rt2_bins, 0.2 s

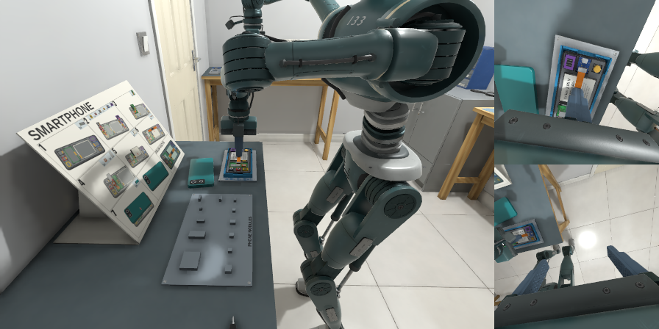R 359 -289 1132, 0 0 -100, 0 -100 0, 110. L 396 -27 893, 1 -1 -100, -100 -2 -1, 0. Base. Camera 347 716 1280, 3 -86 -50, -100 -3 0

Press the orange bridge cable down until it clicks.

0 128 128 128 128 128 128 0 128 128 122 128 128 128 254 128 128 128
